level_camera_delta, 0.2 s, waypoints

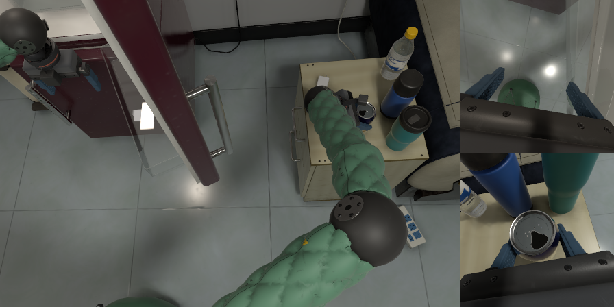R 313 1051 515, 73 67 9, 12 0 -99, 65. L -466 755 485, 0 100 0, 100 0 3, 110. Camera 1624, -9 93 36, 100 10 0

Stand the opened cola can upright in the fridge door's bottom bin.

R499494501500500500496 L500500500500500500500
